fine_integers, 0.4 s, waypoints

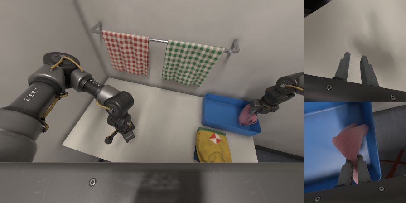R 457 -633 130, 3 -14 -99, -26 -96 13, 10. L 314 131 132, -1 0 -100, 83 56 0, 22. Base. Head 0 56. Camera 121 -1 758, 56 0 -83, 0 -100 0
45711,-63314,12995,29780,-3949,731,1015,31387,13141,13161,-14652,-27734,25,2240,0,0,0,7,9767

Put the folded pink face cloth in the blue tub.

47145,-58318,7247,28634,-3811,408,540,31431,13151,13137,-14651,-27733,35,2240,22,0,0,0,9767
